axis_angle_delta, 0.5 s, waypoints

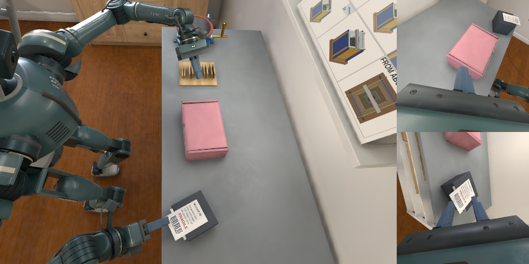R 451 -322 133, 73 34 -60, 59 13 80, 40. L 570 203 168, 33 -66 -68, -90 -44 0, 0. Base. Camera 494 -372 795, 10 46 -88, 99 -2 10

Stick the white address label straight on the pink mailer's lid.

right position: -0.3 -3.1 -0.8; rotation: -0.53 -0.30 0.80 9.6
left position: 0.0 0.0 0.0
